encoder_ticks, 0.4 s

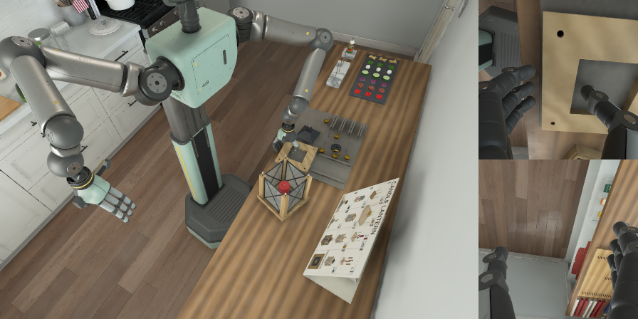R joints 40 138 -50 121 -71 30 67, 201 -593 424, 1 0 -100, 91 41 1, 126, tips 0 -75 145, 23 74 147, 0 74 147, -23 74 147. L joints 77 39 -124 112 -53 -24 -12, 360 201 31, -1 0 -100, 98 19 -1, 57, tips 0 38 145, 23 -36 147, 0 -37 146, -23 -37 147. Torso joints 930. Base. Camera 810 -639 1188, -41 44 -80, 78 62 -6
2504,3622,1483,3426,1237,2391,2810,126,0,-75,145,23,74,147,0,74,147,-23,74,147,2923,2496,633,3323,1450,1773,1914,57,0,38,145,23,-36,147,0,-37,146,-23,-37,147,930,0,0,2048

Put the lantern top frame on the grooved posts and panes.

2504,3621,1483,3425,1237,2391,2810,126,0,-75,145,23,74,147,0,74,147,-23,74,147,2914,2494,630,3316,1463,1764,1903,55,0,36,145,23,-34,147,0,-35,146,-23,-35,147,930,0,0,2048
